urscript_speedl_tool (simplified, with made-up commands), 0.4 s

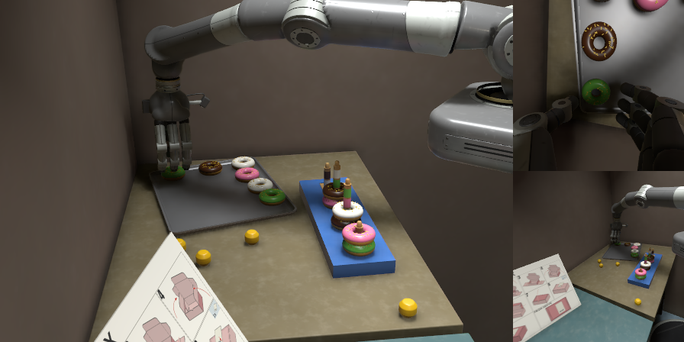R -237 563 1383, -5 100 -1, 27 0 -96, 69, tips 0 -48 175, 30 45 178, 0 45 178, -30 45 178. Camera 629, -1 40 91, 100 3 0

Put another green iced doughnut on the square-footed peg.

speedl(in_tool([0.005, -0.005, 0.052, 0.00, 0.00, 0.00]), a=5)
rq_move(139)
set_thumb([0.000, 0.000, 0.000])
set_index([0.000, 0.000, 0.000])
set_middle([0.000, 0.000, 0.000])
set_ring([0.000, 0.000, 0.000])
